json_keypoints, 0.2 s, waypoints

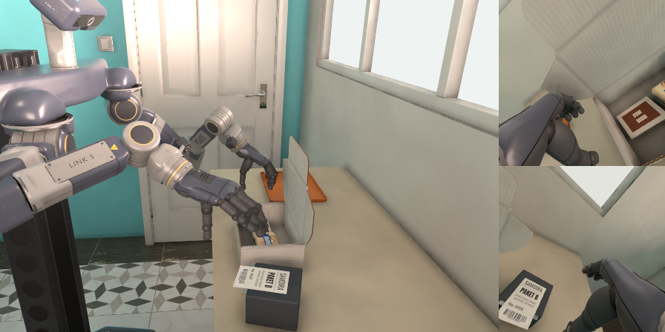R 489 -298 231, 33 -7 -94, 92 -19 34, 96, tips 15 -12 123, 21 106 124, 4 106 125, -13 107 122, -28 104 102. L 511 156 124, 1 0 -100, -98 -19 -1, 69, tips 15 -4 125, 21 -88 125, 4 -89 126, -13 -89 122, -28 -91 108. Base. Camera 557 -915 599, -6 93 -36, 100 7 2
{"right": {"points": [448.7, -289.5, 344.0, 435.3, -286.7, 211.5, 542.0, -309.3, 250.9], "thumb": [15.0, -12.0, 123.1], "index": [21.1, 105.7, 124.2], "middle": [4.0, 106.4, 125.3], "ring": [-12.5, 106.7, 121.6], "little": [-28.1, 104.4, 102.2]}, "left": {"points": [509.7, 156.7, 243.9, 466.8, 147.7, 123.6, 554.5, 165.0, 124.2], "thumb": [15.0, -4.4, 124.5], "index": [21.4, -88.3, 125.4], "middle": [4.0, -89.3, 125.6], "ring": [-12.5, -89.3, 122.0], "little": [-27.8, -91.2, 108.4]}, "base": [0.0, 0.0, 0.000]}

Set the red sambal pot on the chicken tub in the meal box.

{"right": {"points": [448.8, -289.8, 343.9, 435.3, -287.1, 211.3, 542.0, -309.7, 250.7], "thumb": [14.9, -12.0, 123.1], "index": [21.1, 105.6, 124.2], "middle": [3.9, 106.3, 125.3], "ring": [-12.6, 106.7, 121.6]}, "left": {"points": [502.5, 216.8, 239.4, 459.2, 208.1, 119.2, 547.1, 225.5, 119.7], "thumb": [14.9, -4.2, 124.5], "index": [21.4, -88.5, 125.4], "middle": [4.0, -89.5, 125.7], "ring": [-12.5, -89.5, 122.0], "little": [-27.6, -91.6, 108.1]}, "base": [0.0, -0.1, 0.000]}
